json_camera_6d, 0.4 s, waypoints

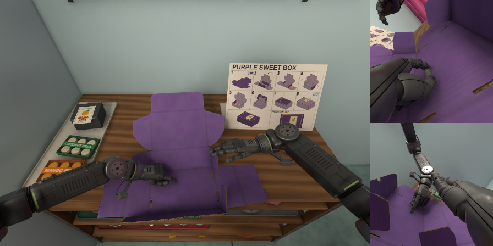R 147 137 590, -53 72 45, -85 -41 -34, 20, tips 48 85 64, 23 117 85, 3 119 95, -14 101 98, -31 77 88. L -88 229 664, 22 64 74, -95 31 1, 0, tips 27 -66 79, 24 -95 101, 5 -34 54, -8 -31 50, -18 -31 46. Base. Camera 1471, 0 -69 -72
{"right": {"position": [0.147, 0.137, 0.590], "rotation": [0.057, 0.558, -0.828, -0.846, -0.413, -0.337], "gripper": 0.020, "thumb": [0.048, 0.085, 0.064], "index": [0.023, 0.117, 0.085], "middle": [0.003, 0.119, 0.095], "ring": [-0.014, 0.101, 0.098], "little": [-0.031, 0.077, 0.088]}, "left": {"position": [-0.088, 0.229, 0.664], "rotation": [0.224, 0.700, -0.678, -0.949, 0.314, 0.010], "gripper": 0.000, "thumb": [0.027, -0.066, 0.079], "index": [0.024, -0.095, 0.101], "middle": [0.005, -0.034, 0.054], "ring": [-0.008, -0.031, 0.050], "little": [-0.018, -0.031, 0.046]}, "base": [0.000, 0.000, 0.000]}

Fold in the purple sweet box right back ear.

{"right": {"position": [0.140, 0.139, 0.596], "rotation": [0.051, 0.528, -0.848, -0.840, -0.436, -0.322], "gripper": 0.025, "thumb": [0.047, 0.087, 0.063], "index": [0.022, 0.121, 0.081], "middle": [0.003, 0.128, 0.086], "ring": [-0.015, 0.123, 0.080], "little": [-0.033, 0.103, 0.072]}, "left": {"position": [-0.092, 0.241, 0.671], "rotation": [0.217, 0.705, -0.676, -0.962, 0.272, -0.024], "gripper": 0.000, "thumb": [0.027, -0.066, 0.079], "index": [0.024, -0.062, 0.106], "middle": [0.005, -0.033, 0.055], "ring": [-0.008, -0.031, 0.050], "little": [-0.018, -0.031, 0.046]}, "base": [0.000, 0.000, 0.000]}
